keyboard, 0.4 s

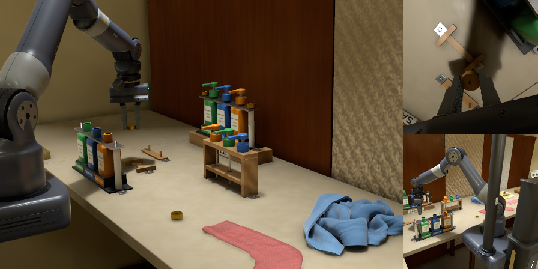R -220 425 1854, 1 100 1, -100 1 -6, 26. Base. Camera 549, -1 24 97, 100 3 0

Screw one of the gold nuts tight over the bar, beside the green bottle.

> a97 r35 s2 q18 x24
